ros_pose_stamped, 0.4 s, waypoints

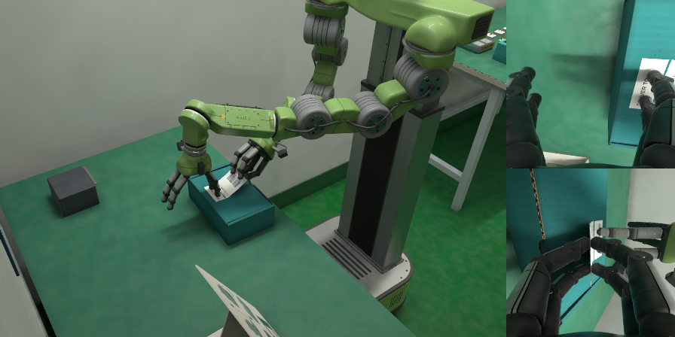R 521 -28 915, 84 11 -52, 53 -1 85, 0, tips 18 -6 146, 18 8 146, -18 7 146, -18 -7 145. L 678 -34 902, 14 0 -99, -99 4 -14, 126, tips 18 75 146, 18 -74 147, -18 -74 146, -18 75 147. Base. Camera 1136 932 1830, -45 -65 -62, -83 56 1
right_pose: {position: {x: 0.5207, y: -0.0285, z: 0.9145}, orientation: {x: 0.603, y: 0.631, z: 0.378, w: 0.308}}
right_gripper: {position: 0.0000}
right_thumb: {thumb_x: 0.0184, thumb_y: -0.0062, thumb_z: 0.1459}
right_index: {index_x: 0.0184, index_y: 0.0075, index_z: 0.1461}
right_middle: {middle_x: -0.0184, middle_y: 0.0071, middle_z: 0.1456}
right_ring: {ring_x: -0.0184, ring_y: -0.0066, ring_z: 0.1453}
left_pose: {position: {x: 0.6781, y: -0.0341, z: 0.9023}, orientation: {x: -0.693, y: 0.718, z: -0.049, w: 0.048}}
left_gripper: {position: 0.1261}
left_thumb: {thumb_x: 0.0183, thumb_y: 0.0748, thumb_z: 0.1461}
left_index: {index_x: 0.0184, index_y: -0.0742, index_z: 0.1467}
left_middle: {middle_x: -0.0184, middle_y: -0.0739, middle_z: 0.1464}
left_ring: {ring_x: -0.0184, ring_y: 0.0747, ring_z: 0.1466}
base: {forward: 0.0000, left: 0.0000, turn_left: 0.000}

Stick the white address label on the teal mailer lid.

right_pose: {position: {x: 0.5215, y: -0.0284, z: 0.9142}, orientation: {x: 0.604, y: 0.631, z: 0.378, w: 0.307}}
right_gripper: {position: 0.0217}
right_thumb: {thumb_x: 0.0184, thumb_y: -0.0213, thumb_z: 0.1460}
right_index: {index_x: 0.0184, index_y: 0.0182, index_z: 0.1460}
right_middle: {middle_x: -0.0184, middle_y: 0.0182, middle_z: 0.1461}
right_ring: {ring_x: -0.0184, ring_y: -0.0219, ring_z: 0.1458}
left_pose: {position: {x: 0.6787, y: -0.0335, z: 0.8882}, orientation: {x: -0.693, y: 0.716, z: -0.061, w: 0.060}}
left_gripper: {position: 0.1183}
left_thumb: {thumb_x: 0.0183, thumb_y: 0.0703, thumb_z: 0.1478}
left_middle: {middle_x: -0.0184, middle_y: -0.0742, middle_z: 0.1463}
left_ring: {ring_x: -0.0184, ring_y: 0.0707, ring_z: 0.1475}
base: {forward: 0.0002, left: 0.0000, turn_left: 0.000}
